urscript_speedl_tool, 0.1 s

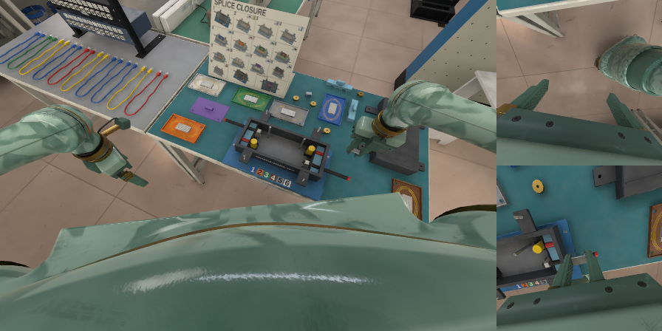R 346 469 259, 0 100 1, 91 1 -40, 25. L -354 468 191, 1 100 0, 72 0 -69, 110. Base. Camera 613, 0 92 40, 100 0 0

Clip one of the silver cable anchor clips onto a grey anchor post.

speedl(in_tool([-0.022, -0.098, -0.001, 0.05, -0.01, -1.21]), a=5) # right
rq_move(255) # right
speedl(in_tool([0.000, 0.000, 0.000, 0.00, 0.00, 0.00]), a=5) # left
rq_move(0) # left
set_base([0.000, 0.000, 0.00])
